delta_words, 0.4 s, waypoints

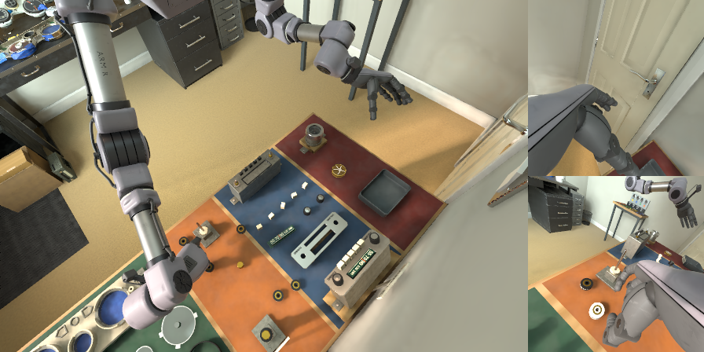R -260 737 157, -19 97 12, 53 0 85, 24, tips 15 20 109, 23 74 110, 5 43 75, -11 40 66, -27 37 59. L 316 587 542, 38 58 -72, -89 1 -46, 96, tips 15 12 123, 26 -105 124, 5 -106 125, -16 -106 122, -40 -102 103. Base. Camera 778, -7 87 49, 100 8 0

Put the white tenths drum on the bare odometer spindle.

R left 4 down 16 away 2 tipnear 1 ccw 9 tipright 3 close 1t500500500i500500500m500500500r500500500l500500500 L right 0 B500500500
